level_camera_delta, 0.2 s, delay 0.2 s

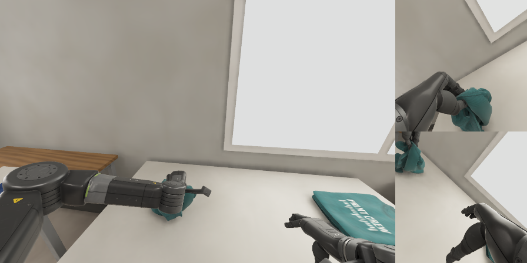R 293 446 244, -1 98 18, -4 -18 98, 96, tips 15 -12 123, 21 106 124, 4 106 125, -13 107 122, -28 104 102. L -69 447 472, -3 92 40, 6 40 -91, 3, tips 16 -34 125, 22 -53 127, 2 -51 126, -13 -47 122, -28 -49 109. Base. Head 8 20. Camera 1465, 0 36 93, 100 0 0

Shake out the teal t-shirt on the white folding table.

R500500500 L545560452486502499497t503461481i497523490m503511493r500499500l501500500 B500500500
